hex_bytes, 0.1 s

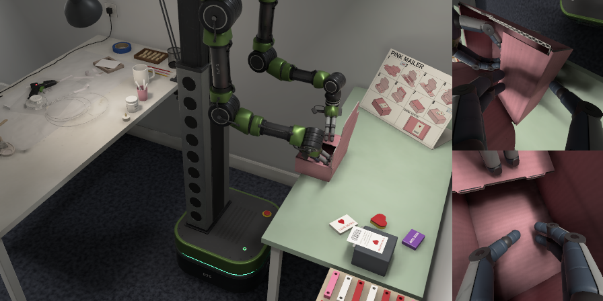R 384 1228 1551, 53 79 30, 69 -20 -70, 23, tips 0 -20 145, 12 19 147, -12 19 146. L 429 1201 1664, -11 76 -64, 18 65 74, 73, tips 0 45 145, 12 -45 147, -12 -44 147. Base. Camera 2052, 0 60 80, 100 0 0

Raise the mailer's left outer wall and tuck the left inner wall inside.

800800800800800800BCA80080080080080080080080080080080781277B80F85981A800810800800800800800800800800800800
